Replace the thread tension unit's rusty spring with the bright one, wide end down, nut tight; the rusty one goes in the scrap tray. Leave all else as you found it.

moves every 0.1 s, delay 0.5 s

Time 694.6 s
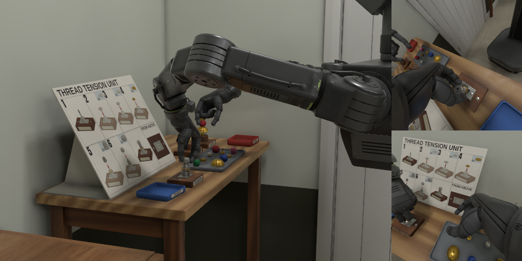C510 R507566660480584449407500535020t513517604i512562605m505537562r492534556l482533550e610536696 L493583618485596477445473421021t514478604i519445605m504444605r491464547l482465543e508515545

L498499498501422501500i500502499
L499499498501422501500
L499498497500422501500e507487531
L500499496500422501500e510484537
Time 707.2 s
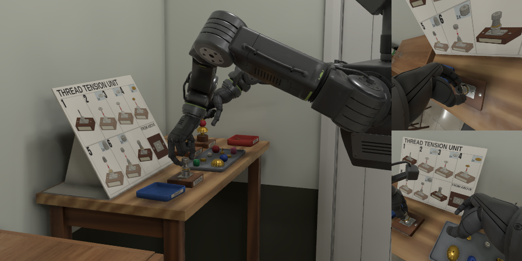C510 R507566660480584449407500535020t513517604i512562605m505537562r492534556l482533550e610536696 L493583618522596515580473554025t513479604i520442606m505442605r492466556l482467550e514503555

Li500506500m500505500
L500499499500504500500t500496500m500504500
L500499500500525500500t500494499i499504499m500502499r500500499l500500499
L500499501500548500500t501487496i498507497m500505497r500500497l500500498
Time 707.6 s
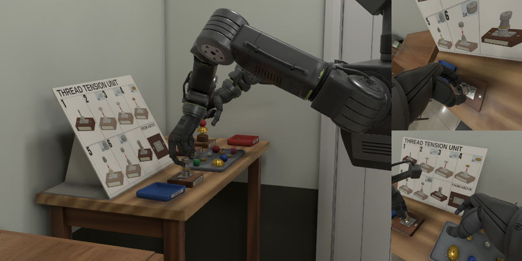C510 R507566660480584449407500535020t513517604i512562605m505537562r492534556l482533550e610536696 L493583618521597516577474558025t513479604i520442606m505442605r492466556l482467550e515502556

L500500502500567500500t501481493i498509496m500507496
L501500502500574500500t501483494l500500498e485519462
L501499502501577500500t501482494i499511497m500508497r500500498l501500498e483529460
L502499502501578500500r500500498
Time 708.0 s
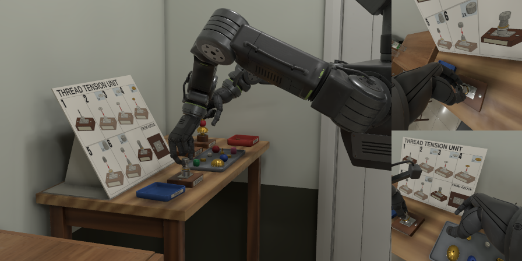C510 R507566660480584449407500535020t513517604i512562605m505537562r492534556l482533550e610536696 L492583618521597515579474556018t513477605i520446606m505446606r492466556l482467550e515502556

L502499501501578500500m500509497r500500498l500500498
L503499501501578501500r500500498l500500498
L503499501501577500500
L503499500501577500500i498510497r499500498l500500498e493528497
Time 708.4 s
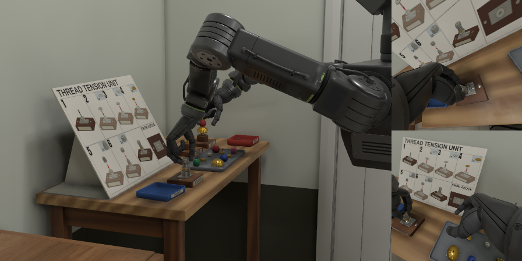C510 R507565660480584449407500535020t513517604i512562605m505537562r492534556l482533550e610536696 L493583618526596496596473490015t513474604i520447605m505447604r492466553l482467548e512505548

L503499500501578500500
L503499499501578500500t501484494i498509497m500507497r500499498e495524515
L503499499501578499500t501484495l500499499e497520522
L504500498501578499500t501485495i498508497m500507498r500499499e499511530
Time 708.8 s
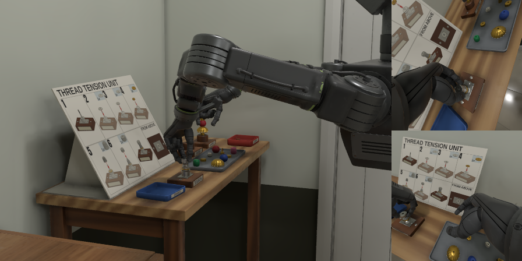C510 R507566660480584449407500536020t513517604i512562605m505537562r492534556l482533550e610536696 L493583618514596477552473419014t513474604i521448605m505447605r492466550l482467546e508514537

L503500498500578499500r500499499e504494538
L503500497500579499500t500486495l500499499e509479544
L503500497500579499500e516465551
L502499497500574500500t501484495r499499499e524455554
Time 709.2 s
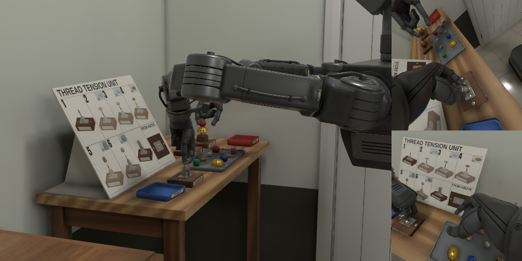C510 R507565660480584449407500536020t513517604i512562605m505537562r492534556l482533550e610536696 L493583618491596474470473409014t513474604i521448606m505447605r492466548l482467544e506523537

L500498497500553500500t501481494e522464543
Lt501479493i499507498
Li498508498
L500499499499503501500t500482493
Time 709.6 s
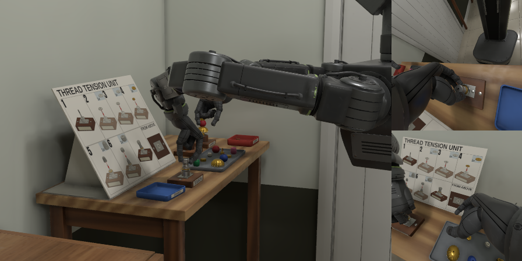C510 R507566660480584449407500536020t513517604i512562605m505537562r492534556l482533550e610536696 L493583618476597491409474467014t513475604i520448605m505448605r492465547l482465543e506523547

Lt500483494
L501499499t500485495i499509497
Lt500492498i500505499m500503499
Lt500499500i500501500m500501500
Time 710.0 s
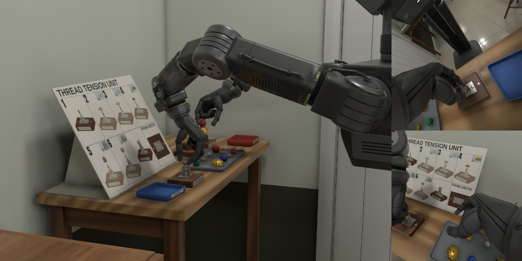C510 R507566660480584449406500535020t513517604i512562605m505537562r492534556l482533550e610536696 L493583618476597506405475520014t514475604i521448605m505448605r491464547l482465543e513511560

L501500499500487500500t500501500i499499500m500499500e496506494
L501500500500463500500t500501500i499498500m500498500e489514480
L500500501500441500500t500501500i499497500m500498500e486516468
L500500502500429501500t500502500i500497500m500497500e486517461
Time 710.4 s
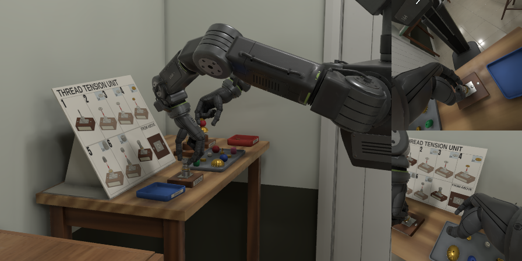C510 R507566660480584449407500535020t513517604i512562605m505537562r492534556l482533550e610536696 L493583618475597506406475522015t514475604i520448606m505448605r491464547l482465543e513510561

L499499501501424500500t500503500i500497500m500497500e489512459
L499498502501422500500t500502500e493507461
L499498501502422500500i500498500m500498500r500500501l500500501
L499498502502422500500r500502505l500502504e501491474
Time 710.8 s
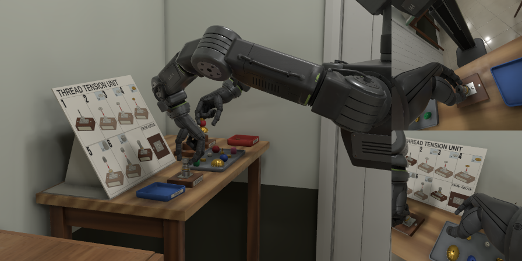C510 R508566660480583449407500535020t513517604i512562605m505537562r492534556l482533550e610536696 L493583618474597500403474500019t513477605i520446606m505446605r491464547l482465543e512511559

L499499501502422500500t499500500r500501504l500501503e502490480
L499499500502422500500r501502504l501501505e501495485
L499498499501422500500r501502503e501496492
L499498499501423501500l501501503e501497501
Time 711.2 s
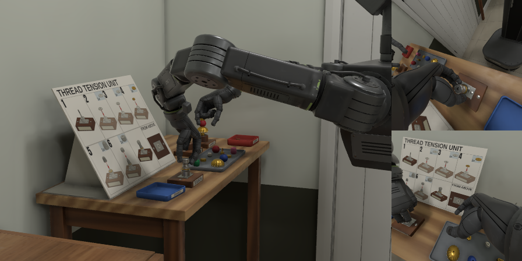C510 R507566660481584449407500535020t513517604i512562605m505537562r492534556l482533550e610536696 L493583618483596479437473427024t513479605i520442606m505443606r491464547l482465543e508515546

L498498499501422501500r500500502l500501502
L498499499501422501500l500500501
L499499498501422501500l500500501
L500499497500422501500r500500501e508487534
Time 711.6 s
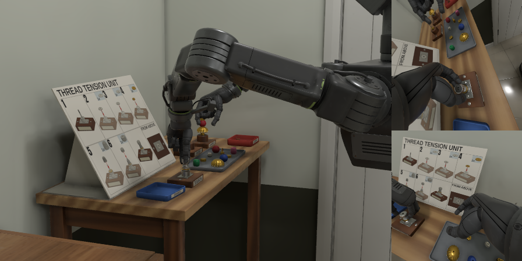C510 R507565660480584449407500535020t513517604i512562605m505537562r492534556l482533550e610536696 L493584618505596473518473406025t513480605i520441606m505442606r492466552l482467547e508512538

L501499496499422501500r500500501e510487539
L501499496498422501500e512488541
L502499496498422501500e515488544
L503499497498422501500e518488545
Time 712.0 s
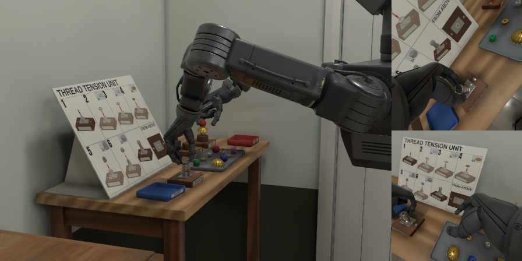C510 R507566660481584449407500535020t513517604i512562605m505537562r492534556l482533550e610536696 L493583618524596487585473454025t512480605i520441606m505442606r492467554l482467550e509510540

L503499497499435501500
L502498499499459501500e510497524
hold
hold
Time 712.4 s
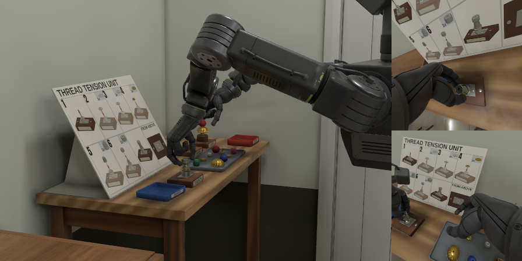C510 R507566660480584449407500535020t513517604i512562605m505537562r492534556l482533550e610536696 L492583618525596511589473537025t512480605i520441606m505442606r492467555l482467550e512505550

hold
hold
L501500498500499500500t500497500i500505500m500503500
Lt500495500i500507500m500506500
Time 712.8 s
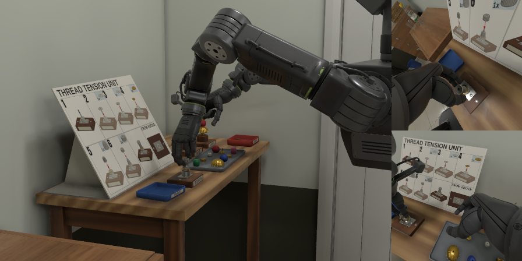C510 R507566660480584449407500535020t513517604i512562605m505537562r492534556l482533550e610536696 L493583618512597523547474584025t512480605i520441606m505442606r492467555l482467550e517502561

Lt500495500
L501499499500504500500t500499499i500503499m500501499
L500499500500525500500t501492498i499505498m500502498r500499500l500500499
L500499500500549500500t501485495i499508497m500505497r500500498l500500498e496496484
L499499501500567500500t501484495m500506497l501500498
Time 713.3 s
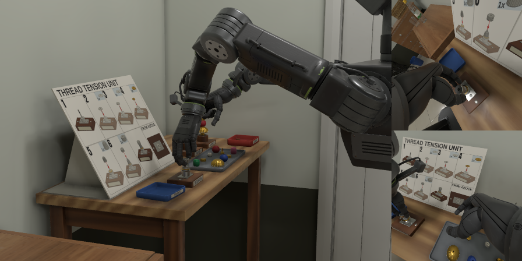C510 R507566660480584449407500535020t513517604i512562605m505537562r492534556l482533550e610536696 L493583618512597523544474586022t513478605i520443606m505443606r492467555l482467550e518502563

L500499501500575500500t501483494i499509497m500507498r500500497l501500498
L500499502500577500500t501483494i498509497l501499498e482518458
L501499502501578500500t501483494i498510497m499507498r500500498
L501499502501578500500m499508497r500500498l500500498
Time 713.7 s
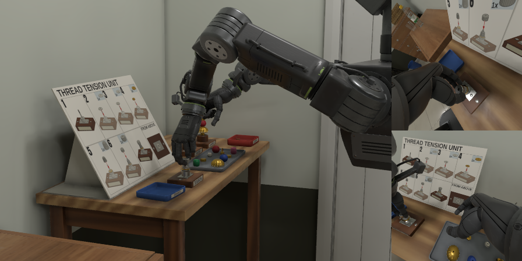C510 R507566660480583449407500535020t513517604i512562605m505537562r492534556l482533550e610536696 L492583618515597521556474579017t513476604i520447605m505446604r492466555l482467550e517502562

L502499501501578500500r500500498l500500498
L502499501501578500500
L503499501501578500500r500500498l500500498e490527479
L503499500501578500500
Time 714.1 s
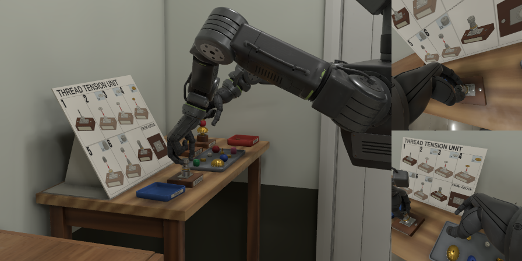C510 R508566660480583449407500535020t513517604i512562605m505537562r492534556l482533550e610536696 L493583618526596502596474511015t513474604i520447605m505447605r492466552l483467547e514502552

L503499500501578500500
L503499500501578499500t500483494r499499499l500499499
L503499499501578499500e494529512
L503499498501578499500e496521522
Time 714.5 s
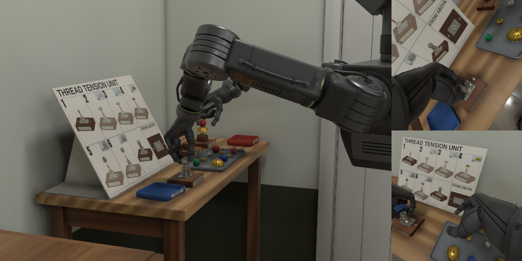C510 R507566660480584449407500536020t513517604i512562605m505537562r492534556l482533550e610536696 L493583618519596480569473433014t513474604i520447605m504447604r492467550l482467545e509510540

L503500498501578499500e499511530
L503500498501578498500r500499499l500499499e504494538
L503499497500578498500e508483544
L503499497500578499500e514470550
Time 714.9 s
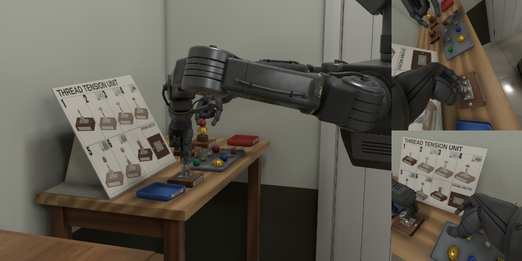C510 R507566660480584449407500536020t513517604i512562605m505537562r492534556l482533550e610536696 L493583618497596473491472404014t513474604i520447605m504447604r492466548l482466543e506520536

L502499497500574500500e523458555
L501498498500553500500e521466543
hold
L500498499
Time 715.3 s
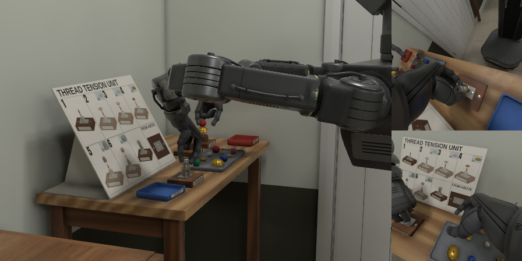C510 R507566660480584449407500536020t513517604i512562605m505537562r492534556l482533550e610536696 L493583618478596486419474447014t513474604i520448605m504447604r491465547l482465543e506524544

hold
hold
Lt499485495i499507497m501505498r500499500
Lt500492498i499504499m500503499
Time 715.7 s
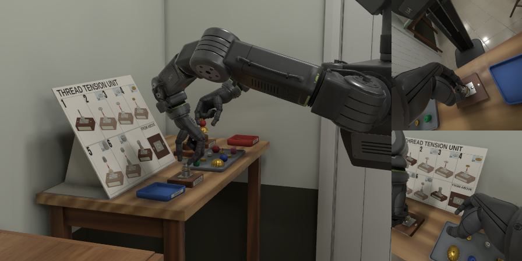C510 R507566660481584449406500535020t513517604i512562605m505537562r492534556l482533550e610536696 L493584618475597505405474517014t513476604i520449605m504449604r492465547l482465542e512512558

Lt501500500i500501500m500501500r500501500
L502499500500487500500t500501500i500499500m499500500r500501500e496506496
L501500501500464500500t500502500i500499500m500499500e491511482
L501500502500442500500t500502500i500498500m500498500e487515470
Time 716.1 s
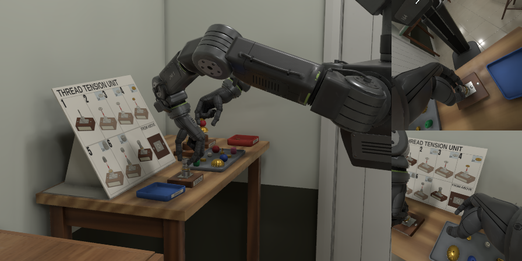C510 R507566660480584449407500535020t513517604i512562605m505537562r492534556l482533550e610536696 L493583618475597506406475521014t513475604i520449605m504448604r492465547l482465542e513510561

L500500502500429500500t500502500i499497500m500497500e486517462
L499499501500424500500t500502500e489513459
L499499501501422500500t500501500i500497500r500500501l500500501e492508461
L499498501501422500500m500499500r500500503l500501503
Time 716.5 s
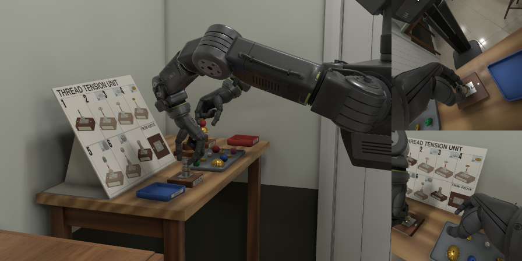C510 R508565660480584449407500535020t513517604i512562605m505537562r492534556l482533550e610536696 L493583618475597504404474514018t513477604i521447606m504447605r492465547l482465542e513510560

L499498501502422500500e501491473
L499498501502422500500i500499500m501499500l500500503e502491479
L499499500502422500500m501499500r500501504l501501504e502494485
L499499500501422500500e502494493
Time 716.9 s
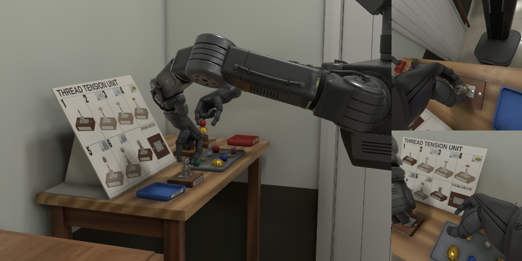C510 R507566660481584449407500535020t513517604i512562605m505537562r492534556l482533550e610536696 L493584618479596483422473443023t513479604i520444606m504444605r492465547l482465542e509515550

L499499499501422501500r500501504l500501502e502495502
L499498499501422501500l500500501e502495510
L499499499501422501500r500500502l500500501
L499498498501422501500
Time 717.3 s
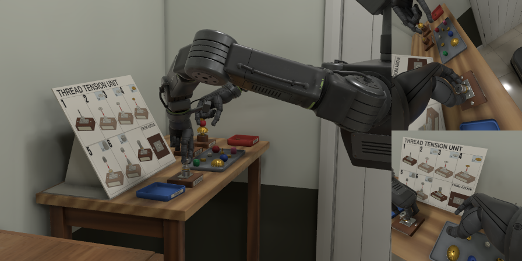C510 R507566660480584449407500535020t513517604i512562605m505537562r492534556l482533550e610536696 L493583618499596473496473404024t513479604i520442606m505443605r492465550l482465546e508513540

L499499497500422501500e508486534
L500499496499422501500
L501499496498422501500l500501501e512487543
L502499496498422501500e516486545
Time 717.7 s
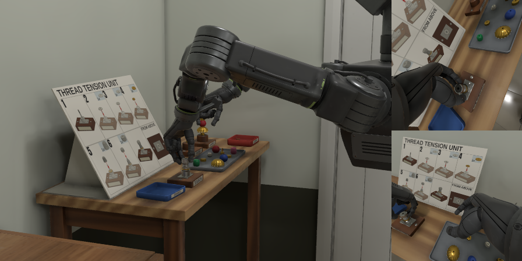C510 R507566660481584449407500535020t513517604i512562605m505537562r492534556l482533550e610536696 L493583618521596482572473437025t513479604i520442606m505442605r492467554l482467549e509511538

L503499496498422501500e519486546
L503499497499435501500e515492537
L503498499499459501500
L502498499499481500500
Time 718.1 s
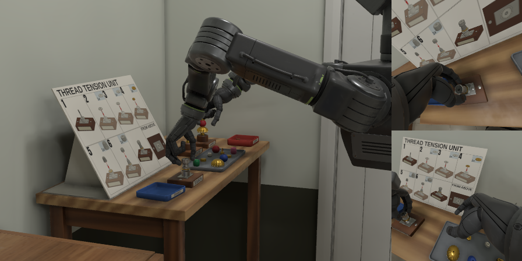C510 R507566660480584449407500535020t513517604i512562605m505537562r492534556l482533550e610536696 L492583618527596506595473516025t513479604i520442606m505442605r492466555l482467549e511507547

hold
hold
L501500499
L501500499500500500500
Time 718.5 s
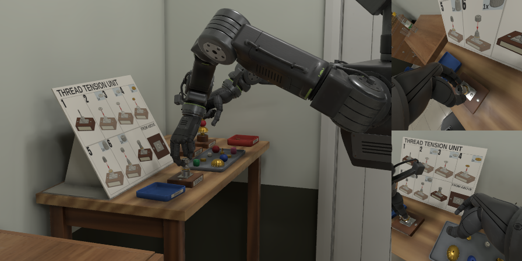C510 R507566660480584449407500535020t513517604i512562605m505537562r492534556l482533550e610536696 L493583618514596522553474581025t513479604i520442606m505442605r492466555l482468550e516502560

hold
Lt500496500i500506499m500504500
hold
Lt500496500i500506500m500504500
Lt500501500i500499500m500499500
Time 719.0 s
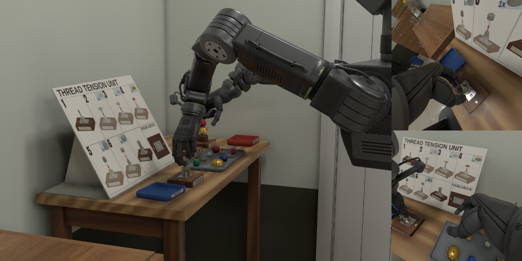C510 R507566660480584449407500535020t513517604i512562605m505537562r492534556l482533550e610536696 L493583618512597523544474586025t513479604i520442606m505442605r492466555l482468550e517502562

L500499499500513500500t501491498i499503499m500503499r500500499l500499499
L499499500500537500500t502481494i498508497m500508497r500500498l501500498
L499499501500559500500t503474490i498512496m499511495r500500497e495496480
L499500501501571500500t502476490l501500498
L500500501501576500500t502476490i498513496m499511496r500500498l501500498e487508464
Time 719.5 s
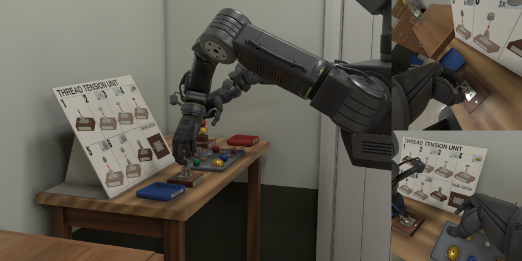C510 R507566660480584449407500535020t513517604i512562605m505537562r492534556l482533550e610536696 L493583618512597523544474586018t513477604i520446605m505446605r492466555l482468550e517502562

L500499502501577500500r500500498e481523457
L501499502500578500500r500500498l500500498
L501500502501578500500t501477491i498513495r500500498l500500498
L502500501501578500500t500479492i499512496m501510496r500500498e489523468
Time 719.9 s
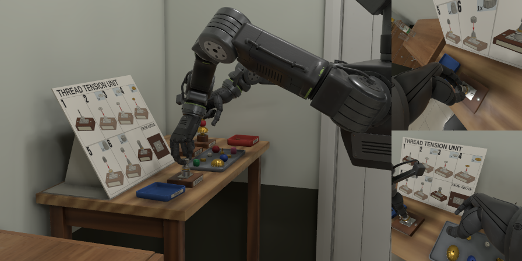C510 R508566660480583449407500535020t513517604i512562605m505537562r492534556l482533550e610536696 L493583618519597518570474567015t513475604i520447605m505447604r492466554l482467549e516501559

L502500501501578500500t500480492i499511496m501509496r500500498l500500498
L503500501501578500500t499482494i499510497m501508497r500499498l500499498
L503500501501577500500t499484494i498509497m500507497
L503500500501577499500t499485495i498508498e492532499
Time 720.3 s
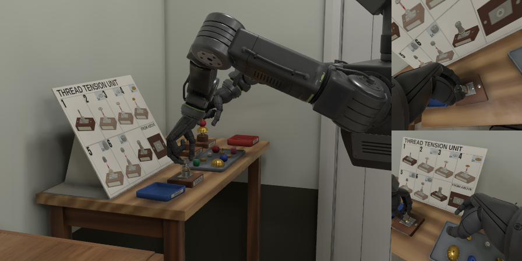C510 R507566660480584449407500535020t513517604i512562605m505537562r492534556l482533550e610536696 L493583618526596496596473490014t514474604i520447605m504448605r492467551l483467546e511506546

L503500499501578499500i498507498m500506497r499499499l500499499
L504500499501578499500e495525518
L504500498501578499500i499509497m500507497e497518526
L504500498501578499500t498483494i499510496r500499499l500499500e501503533
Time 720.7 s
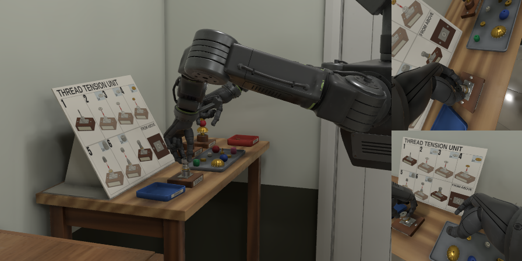C510 R507566660480584449407500536020t513517604i512562605m505537562r492534556l482533550e610536696 L493583618514596477552473419014t513474604i521448605m505448605r492467549l482467544e508513537

L504500497500579499500t497482493i498511496m500508497e506487541
L503500497500579499500t497481493e511476546
L503500497500579499500t497479492m500508497r500499500e520462554
L501499496500564499500t497477491i499511496e523462549
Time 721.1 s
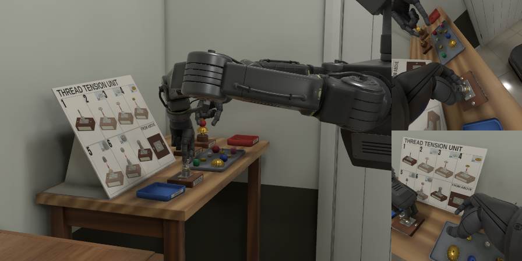C510 R507566660480584449407500536020t513517604i512562605m505537562r492534556l482533550e610536696 L493583618491596474470473409014t514474604i520447605m505448604r492465548l482466543e506523538

L500498497500540500500t494477491e518472535
Li499509497
Lt490479491
L500499500499502501500t489481492i499508498m501507497
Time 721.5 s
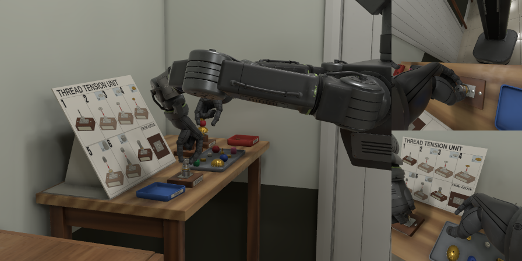C510 R507566660481584449407500536020t513517604i512562605m505537562r492534556l482533550e610536696 L493584618475596491409474467014t515475604i519448605m504449604r492465547l482465543e507521549

Lt488483493i499508497m501506497
L501499500t488485494i499507498
Lt495490496i499505498m500505498
Lt497496499i500502500m500502500
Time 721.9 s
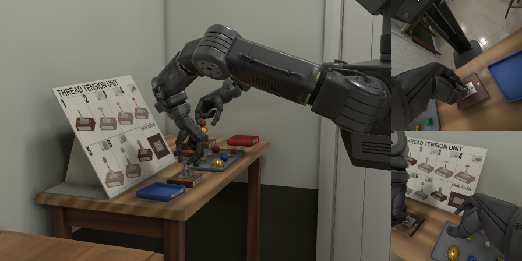C510 R507565660480584449406500535020t513517604i512562605m505537562r492534556l482533550e610536696 L493584618475597506405475520011t519473604i520449604m504449604r492464547l482465543e513510560

Lt500501500i500499500m500500501
Li500499500m500499500
L501499499500500500500t499502500i500498500m500498500
L501494499500496500500t498502500i500498500m500497500
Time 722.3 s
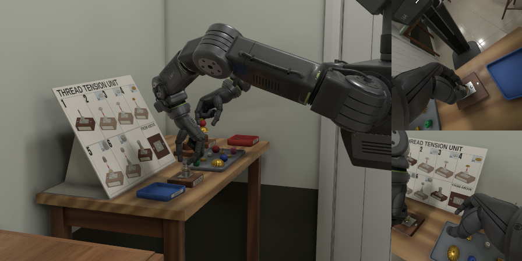C510 R507566660480584449407500535020t513517604i512562605m505537562r492534556l482533550e610536696 L493584618475597506406475521012t518473604i520449605m504448604r492464547l482465543e513510561

L502489499500491500500t497506500i500494500m500494500r500501501l500501501
L503483498500486500500t495512500i500489500m501488500r500500503l500500502e498497489
L505480496500482500500t495510500m501490500r500501503l500501503e497497482
L507480493500479500500r500502504l501502504e495498478
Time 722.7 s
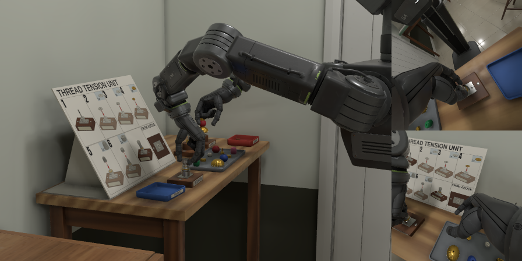C510 R507566660480584449407500536020t513517604i512562605m505537562r492534556l482533550e610536696 L493583618475597506406474521015t520475604i520447605m504447605r492464547l482465543e513510561

L509482490500477500500r500502505l501502504e497493476
L511483488500476500500t499501500r500501504l500500503e498492474
L513484488500476500500l500500501e498494472
L514485488500476500500t499500500r500500502l500500502e497498471
